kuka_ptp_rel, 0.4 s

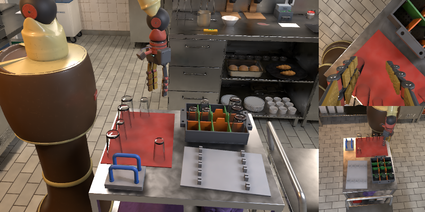R joints 11 8 42 104 0 26 -52, 479 -84 148, 1 0 -100, 66 -75 1, 57. Torso joints 415. Base. Camera 461 -1072 699, 2 84 -54, 100 -2 0

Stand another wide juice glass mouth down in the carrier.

PTP_REL {A1 2.24, A2 -9.11, A3 3.34, A4 12.04, A5 -0.26, A6 -6.41, A7 4.41}
